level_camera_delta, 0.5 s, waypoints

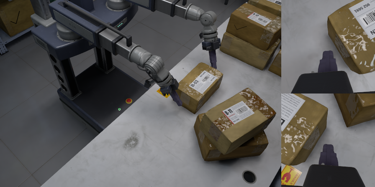R 168 916 673, 50 86 -14, -27 0 -96, 0. L 361 916 894, 21 86 -47, -91 0 -41, 0. Camera 991, 0 78 62, 100 0 0

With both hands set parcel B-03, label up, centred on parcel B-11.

R514500517500500500501 L487500485
